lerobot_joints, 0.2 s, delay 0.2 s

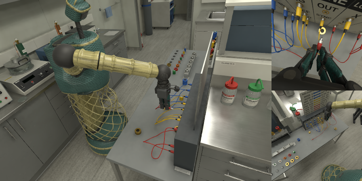R joints 139 44 27 92 -56 -66 33, 790 -423 184, 4 1 -100, -19 -98 -2, 12. Torso joints 615. Camera 914 -1163 875, -30 74 -60, 95 28 -12
{"j1.pos": 138.9, "j2.pos": 43.7, "j3.pos": 27.1, "j4.pos": 92.1, "j5.pos": -55.7, "j6.pos": -66.0, "j7.pos": 33.3, "grip.pos": 10, "t1.pos": 614.6}

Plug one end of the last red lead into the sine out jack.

{"j1.pos": 134.4, "j2.pos": 42.0, "j3.pos": 29.0, "j4.pos": 86.7, "j5.pos": -55.2, "j6.pos": -66.1, "j7.pos": 28.7, "grip.pos": 0, "t1.pos": 613.9}
